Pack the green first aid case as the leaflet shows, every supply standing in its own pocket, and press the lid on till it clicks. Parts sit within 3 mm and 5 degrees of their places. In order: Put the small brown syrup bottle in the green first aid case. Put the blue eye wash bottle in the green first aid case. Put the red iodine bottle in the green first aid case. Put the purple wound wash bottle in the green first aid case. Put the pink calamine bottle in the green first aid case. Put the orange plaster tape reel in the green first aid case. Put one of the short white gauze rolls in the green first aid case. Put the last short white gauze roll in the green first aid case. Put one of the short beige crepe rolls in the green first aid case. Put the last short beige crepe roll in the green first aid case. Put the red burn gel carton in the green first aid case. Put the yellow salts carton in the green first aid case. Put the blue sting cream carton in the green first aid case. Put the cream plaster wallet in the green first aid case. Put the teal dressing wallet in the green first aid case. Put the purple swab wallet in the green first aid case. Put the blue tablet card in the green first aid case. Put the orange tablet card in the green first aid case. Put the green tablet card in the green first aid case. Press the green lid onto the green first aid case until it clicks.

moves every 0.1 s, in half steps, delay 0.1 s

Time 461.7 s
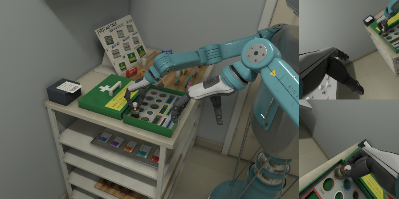C534 R491649459499600499401499517013t514535625i522563626m504564625e575606500 L536599373500600500599500486096t515512623i521394624m504394625e595581313

R500520500
R501524498e502502501
R500520500e499498504
R499512502e498496503
hold
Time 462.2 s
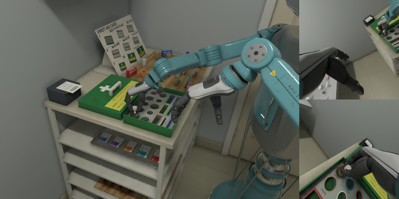C534 R491654460498600499401498517013t514535625i522563626m504564625e575607500 L536599373500600500599500486096t515512623i521394624m504394625e595582313

R500500500
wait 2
Rt500505498i500498499m500497499
R500502500t500499500i500499500m500499500
Ri500501500m500501500
Rt500499500i500502500m500502500
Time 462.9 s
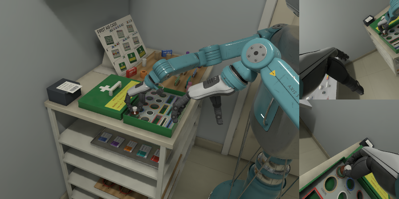C534 R491655460498600499401499517015t514534625i522563626m504564625e575607500 L536599373500600500599500486096t515512623i521394624m504394625e595581313

R500498500t500499500i500503500m500503500
R500494500t500498500i500504500m500503500
R502480501t500490500i500507500m500508500
R505468508i499506500
R509466527t501492499i499504499m500504500
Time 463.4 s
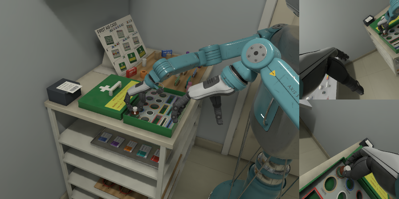C534 R492652460498600499401498517027t514528625i522569626m504570625e575606502 L536599373500600500599500486096t515512623i521394624m504394625e595581313

R515474550500502500500i499501499m500499500
R524484577500504500500
R531488596501506498500
R533490607501508498500e529506595
R535494611501510498500e536502592
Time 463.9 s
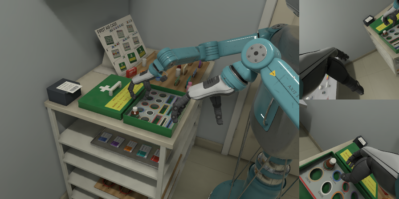C534 R496647475498600499402498519034t515522624i521571625m504571625e578608517 L536599373500600500599500486096t515512623i521394624m504394625e595581313

R535496611499510497500e542502587
R536496609499510497500e543502580
R534496610501510498500e546500575
R534498610501512498500e550496570
R535496611499512497500
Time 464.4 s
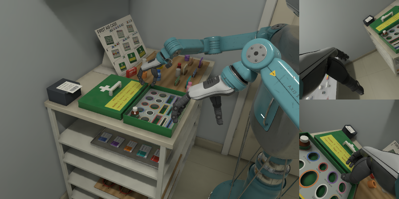C534 R505645504498600500404499528034t515522624i521571625m504571625e589608540 L536599373500600500599500486096t515512623i521394624m504394625e595581313

R535496611499510497500
R534496610501510498500
R535498608501510498500
R534500606501510498500
R532500602500508500500
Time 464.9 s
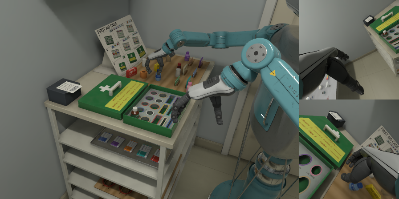C534 R515644536500600500408500538034t515522624i521571625m504571625e606606558 L536599373500600500599500486096t515512623i521394624m504394625e595581313

R527502587e545482534
R522504569500504500500e533482526
R514508545
R508510524
hold
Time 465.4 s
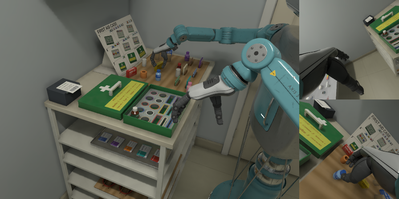C534 R521645554500600500409500542034t515522624i521571625m504571625e614603564 L536599373500600500599500486096t515512623i521394624m504394625e595581313

R501502503
hold
hold
hold
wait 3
R501514498
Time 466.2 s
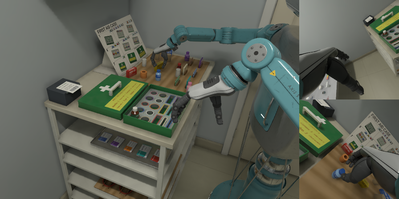C534 R521646555500600500409500542034t515522624i521571625m504571625e614603564 L536599373500600500599500486096t515512623i521394624m504394625e595581313

R499528497501500498500
R498534499
R498532499
R500524500
R500516500
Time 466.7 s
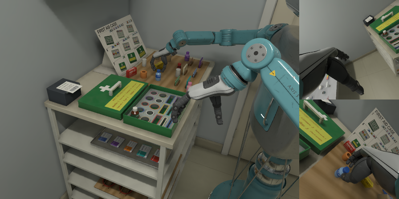C534 R521654555501600500409501542034t515522624i521571625m504571625e614606563 L536599373500600500599500486096t515512623i521394624m504394625e595581313

R500506500
hold
hold
R500500500t501506500i500497500m500496500
Rt500505501i501497501m500495500
Rt500505500i501497500m500495499
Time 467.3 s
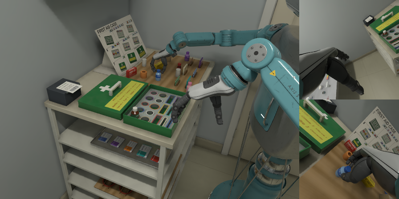C534 R521654555500600500409500542030t515525624i521570625m504569625e614606563 L536599373500600500599500486096t515512623i521394624m504394625e595581313

Rt500506500i501497500m500495499
Rt500508500i500496500m500494499
Rt501507500m500495499
Rt501507500i500496500m500495499
Rt501510498i500495499m500494498
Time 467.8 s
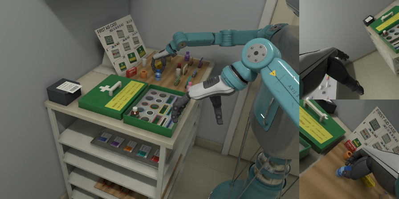C534 R521654555500600500409500542017t516532625i522565626m504562625e614606563 L536599373500600500599500486096t515512623i521394624m504394625e595581313

Rt500511497i500494499
Rt499511497i499494499
Rt498512497
hold
hold
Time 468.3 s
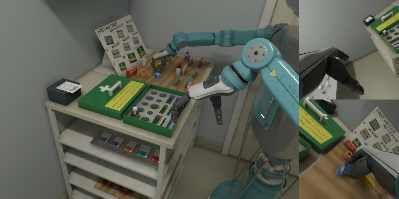C534 R521654555500600500409500542013t516534625i522562626m503562625e614606563 L536599373500600500599500486096t515512623i521394624m504394625e595581313

R501480498
R499458494
R493440478
R487434461
R479438436
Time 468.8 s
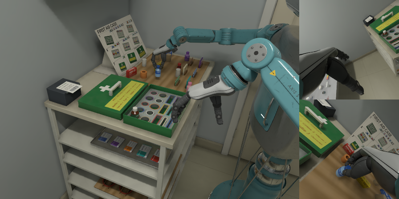C534 R520643550500600500409500542013t516535625i522562626m503562625e612603562 L536599373500600500599500486096t515512623i521394624m504394625e595581313

R473450416
R471468402
R469480397e440498454
R469490394e438498448
R468494396
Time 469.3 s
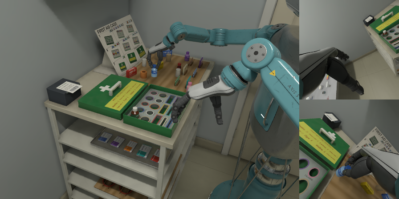C534 R512635525500600500409500542013t516535625i522562626m503562625e597603552 L536599373500600500599500486096t515512623i521394624m504394625e595581313

R468500396
R469500394
R469500394
R469502394
R469506394e458492418
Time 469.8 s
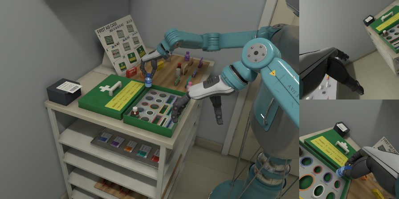C534 R505635500501600500409501542013t516535625i522562626m503562625e585604536 L536599373500600500599500486096t515512623i521394624m504394625e595582313

R469514397e462490416
R471522405
R475534414
R483542439
R491546463
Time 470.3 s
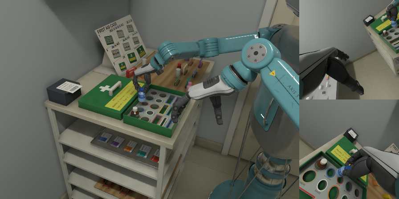C534 R498641475501600500409501542013t516535625i522562626m503562625e576602514 L536599373500600500599500486096t515512623i521394624m504394625e595581313

R496538483
R499526494
R500512500
hold
hold
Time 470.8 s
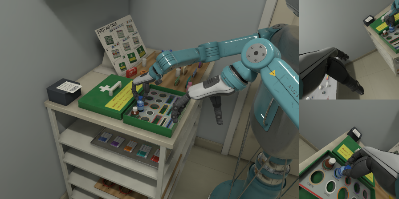C534 R497648472501600500409500542013t516535625i522562626m503562625e576606509 L536599373500600500599500486096t515512623i521394624m504394625e595581313

R500500500
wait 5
R499502502499500502500
R499506502
R499512502
R500516500
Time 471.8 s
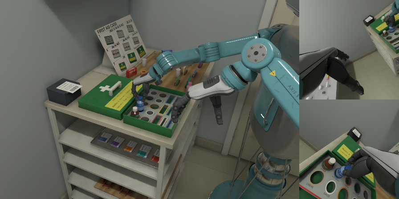C534 R497649472500600500409500542013t516535625i522562626m503562625e576606509 L536599373500600500599500486096t515512623i521394624m504394625e595581313

R500520500
R500522500
R500520500
R500512500
hold
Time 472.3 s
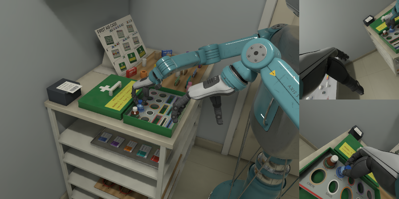C534 R497654472500600500409500542013t516535625i522562626m503562625e577609508 L536599373500600500599500486096t515512623i521394624m504394625e595581313

R500502500
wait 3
Rt499506499i500498500m500497499
R500502500t501500500i500499500m500499500
Rt500499500i500501500m500501500
R500500500t500498500i500502500m500502500
Rt500498500i500503500m500503500
R500494500t500497500i500503500m500503500
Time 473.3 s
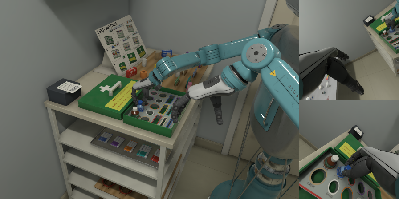C534 R497655472500600500409500542016t516533626i522563626m503564625e577609508 L536599373500600500599500486096t515512623i521394624m504394625e595581313

R502480501t500491499i500507499m500508500
R503468507t499490499i499507499m501508500
R513470525500502500500t499493499i499505500m501505500
R524478547500504500500m501500500e511498557
R539486573500508500500e521504578
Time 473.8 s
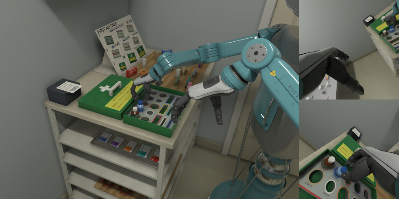C534 R498649474499600500409500542034t515523625i521571625m504572625e577608511 L536599373500600500599500486096t515512623i521394624m504394625e595581313

R547490590500512500500i500499500e532508587
R551494598498514499500
R553496601499516497500
R555496603499520497500
R555498603501520498500
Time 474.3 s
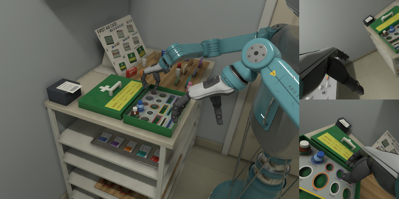C534 R509647497499600499414499552033t515523625i521571626m504571625e586610533 L536599373500600500599500486096t515512623i521394624m504394625e595581313

R554498604501520498500e556496572
R554498604501522498500e558490569
R555498603501522498500e560492563
R555498603501522498500e562490559
R555498603499522497500e564484556
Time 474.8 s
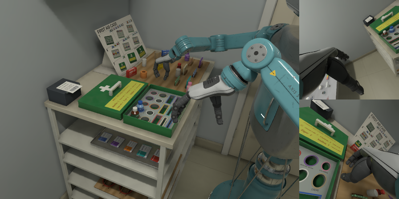C534 R524646524499600500426499567033t515523625i521571626m504571625e601609552 L536599373500600500599500486096t515512623i521394624m504394625e595581313

R553496601498522499500e567480551
R553498601500522500500e568478546
R552498603500520500500
R555498603501520498500
R555498603501518498500
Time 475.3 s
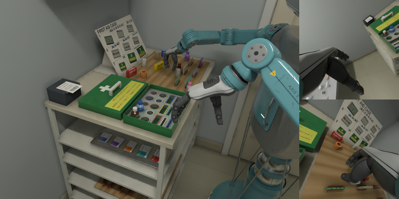C534 R540645554499600499442500581033t515523625i521571626m504571625e622603568 L536599373500600500599500486096t515512623i521394624m504394625e595581313

R553500599501516498500
R549500594500514500500
R541502579500510500500
R535504563500506500500
R522508540500504500500
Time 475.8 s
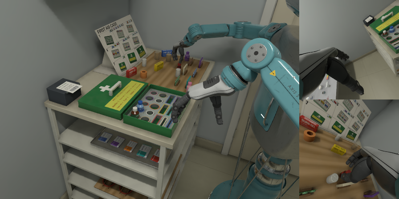C534 R551645576500600500452500587033t515523625i521571626m504571625e635596572 L536599373500600500599500486096t515512623i521394624m504394625e595581313

R511510524
hold
hold
hold
hold
R500500500
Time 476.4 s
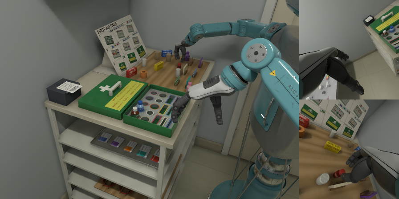C534 R554647582500600500453500588033t515523625i521571626m504571625e639594573 L536599373500600500599500486096t515512623i521394624m504394625e595581313

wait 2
R501514498
R501528498
R501536498502500501500
R500534500
R500524500
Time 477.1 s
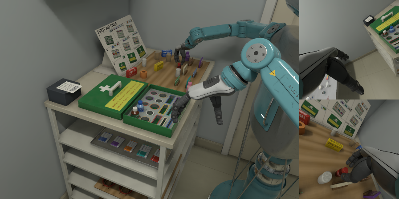C534 R555653582500600500453500588033t515523625i521571626m504571625e639595573 L536599373500600500599500486096t515512623i521394624m504394625e595581313

R500516500
hold
hold
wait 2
Rt501507500i500496500m500496501
Rt500507500i501496500m500495500
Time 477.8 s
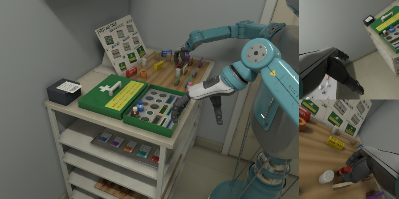C534 R555655582500600500453500588033t515523625i521571626m504571625e639596573 L536599373500600500599500486096t515512623i521394624m504394625e595581313

Rt500507500i501496500m500495499
Rt500507500i501495500m500494499
Rt501508499i500495499m500494498
Rt501508499i500495499m500495499
Rt501509499i500494499m500494499
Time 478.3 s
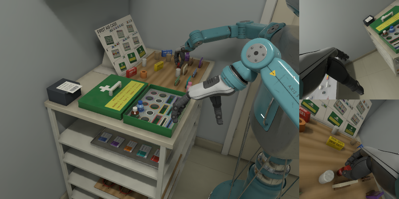C534 R555655582500600500453500588016t516533625i522563625m504563625e639596573 L536599373500600500599500486096t515512623i521394624m504394625e595581313

Rt500510498m500494498
Rt499511497
Ri499497499
Rt498511497
hold
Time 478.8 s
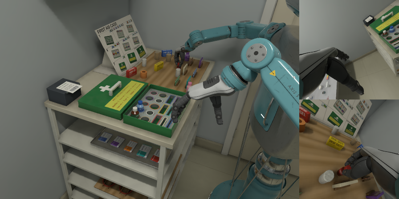C534 R555655582500600500453499588013t516535625i522562626m503562625e639596573 L536599373500600500599500486096t515512623i521394624m504394625e595581313

hold
R498480499
R497458493
R490440482
R481434464501498498500e475492498
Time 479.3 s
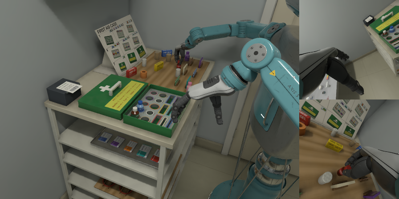C534 R554650581500600500453499588013t515535625i522562625m503563625e639595573 L536599373500600500599500486096t515512623i521394624m504394625e595581313

R467440440501492498500e459504493 L500500500
R456452421498488499500
R452468409498484499500
R448480404500482500500
R448490404500480500500
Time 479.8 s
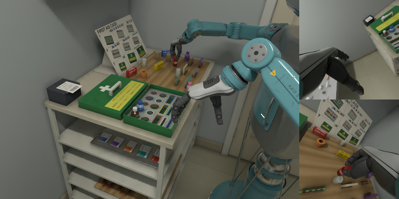C534 R544637563500600500445500583013t515535625i522562625m503563625e627598570 L536599373500600500599500486096t515512623i521394624m504394625e595581313

R447498401500478500500
R447500401500478500500
R447500401500478500500e433514459
R449500402499476502500e436508459
R448500404499476502500e438508455
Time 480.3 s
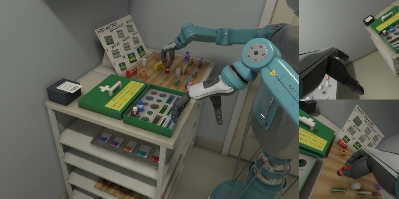C534 R530636537500600501429500571013t515535625i522562625m503563625e609604561 L536599373500600500599500486096t515512623i521394624m504394625e595581313

R448500404499476502500
R446498403500476500500
R447500401500476500500
R447502401499478502500
R449508402499480502500
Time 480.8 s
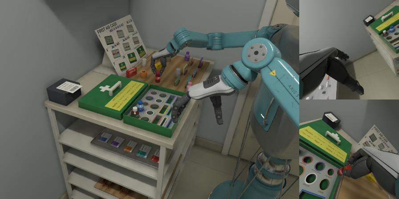C534 R516636511500600500416500554013t515535625i522562625m503563625e593606546 L536599373500600500599500486096t515512623i521394624m504394625e595581313

R449512405499482502500e452496431
R452524412500486500500e459496431
R459532421499488502500
R470544443
R481548466
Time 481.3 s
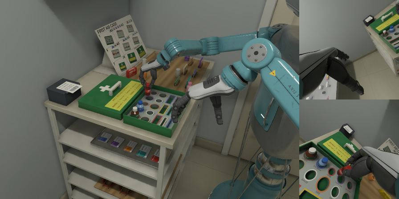C534 R504643487500600500409500542013t515535625i522562625m503563625e580607525 L536599373500600500599500486096t515512623i521394624m504394625e595581313

R493540486
R498526496
hold
R500504500
hold
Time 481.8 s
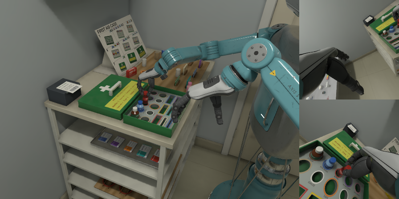C534 R503649485499600500409500542013t515535625i522562625m503563625e581609523 L536599373500600500599500486096t515512623i521394624m504394625e595581313

hold
hold
hold
hold
R501500503
hold
R500500500
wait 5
R500502500502500501500
